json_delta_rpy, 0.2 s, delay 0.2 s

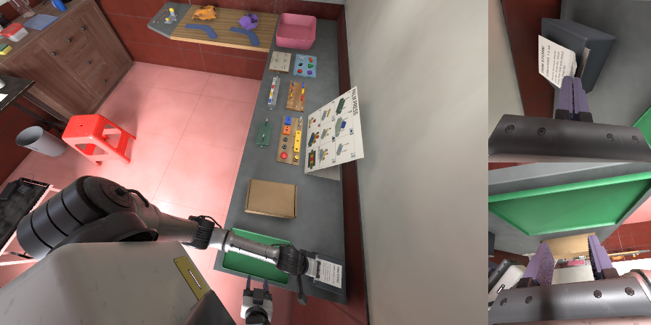R 136 -97 896, 48 39 -79, -63 77 0, 50. L 337 -217 880, 39 -66 -64, -33 55 -77, 0. Base. Camera 201 45 1629, 29 31 -90, 74 -67 0

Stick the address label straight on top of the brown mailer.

{"left": {"position": {"x": 0.3, "y": 0.6, "z": 13.4}}}
